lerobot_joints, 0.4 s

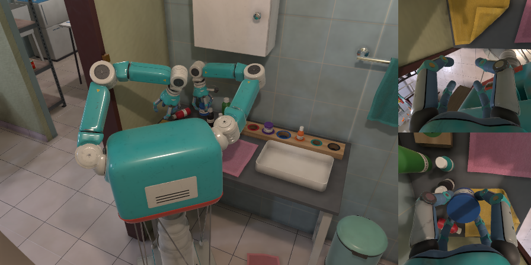R joints 106 71 -87 105 -70 93 139, 441 -283 148, -8 -9 -99, -10 99 -8, 48, tips 0 -34 123, 31 0 123, 0 27 123, -30 0 123. L joints 144 16 -75 92 -59 103 11, 269 -56 275, 34 30 -89, 1 -95 -31, 56, tips 0 34 123, 35 0 123, 0 -35 123, -35 0 123. Torso joints 324. Base. Camera -925 95 1020, 78 -20 -59, -27 -96 -3
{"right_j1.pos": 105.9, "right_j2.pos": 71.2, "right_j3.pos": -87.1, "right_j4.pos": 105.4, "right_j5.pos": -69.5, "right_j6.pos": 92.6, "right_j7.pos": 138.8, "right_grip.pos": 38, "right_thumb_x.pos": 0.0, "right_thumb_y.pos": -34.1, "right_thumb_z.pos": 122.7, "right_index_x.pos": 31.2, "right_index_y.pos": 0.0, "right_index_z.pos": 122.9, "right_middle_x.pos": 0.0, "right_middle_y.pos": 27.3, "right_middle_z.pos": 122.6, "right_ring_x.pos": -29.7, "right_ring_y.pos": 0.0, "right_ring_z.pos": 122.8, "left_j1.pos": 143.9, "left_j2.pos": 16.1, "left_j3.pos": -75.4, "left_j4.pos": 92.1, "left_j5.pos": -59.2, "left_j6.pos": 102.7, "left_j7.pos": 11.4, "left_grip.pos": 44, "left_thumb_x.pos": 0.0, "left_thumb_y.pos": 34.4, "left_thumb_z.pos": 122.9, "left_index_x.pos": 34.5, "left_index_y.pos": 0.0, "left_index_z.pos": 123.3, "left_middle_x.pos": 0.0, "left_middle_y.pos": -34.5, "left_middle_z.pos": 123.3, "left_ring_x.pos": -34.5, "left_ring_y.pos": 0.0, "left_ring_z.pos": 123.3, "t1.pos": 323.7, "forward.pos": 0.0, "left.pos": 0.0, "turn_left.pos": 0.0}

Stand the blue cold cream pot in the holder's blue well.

{"right_j1.pos": 105.8, "right_j2.pos": 88.6, "right_j3.pos": -88.7, "right_j4.pos": 113.9, "right_j5.pos": -69.4, "right_j6.pos": 93.5, "right_j7.pos": 131.9, "right_grip.pos": 26, "right_thumb_x.pos": 0.0, "right_thumb_y.pos": -15.4, "right_thumb_z.pos": 116.1, "right_index_x.pos": 4.6, "right_index_y.pos": 0.0, "right_index_z.pos": 111.4, "right_middle_x.pos": 0.0, "right_middle_y.pos": 2.6, "right_middle_z.pos": 111.1, "right_ring_x.pos": -3.0, "right_ring_y.pos": 0.0, "right_ring_z.pos": 111.0, "left_j1.pos": 144.0, "left_j2.pos": 16.1, "left_j3.pos": -75.4, "left_j4.pos": 92.1, "left_j5.pos": -59.2, "left_j6.pos": 102.7, "left_j7.pos": 11.4, "left_grip.pos": 44, "left_thumb_x.pos": 0.0, "left_thumb_y.pos": 34.4, "left_thumb_z.pos": 122.9, "left_index_x.pos": 34.3, "left_index_y.pos": 0.0, "left_index_z.pos": 123.3, "left_middle_x.pos": 0.0, "left_middle_y.pos": -34.2, "left_middle_z.pos": 123.3, "left_ring_x.pos": -34.3, "left_ring_y.pos": 0.0, "left_ring_z.pos": 123.3, "t1.pos": 323.5, "forward.pos": 0.0, "left.pos": 0.0, "turn_left.pos": 0.0}
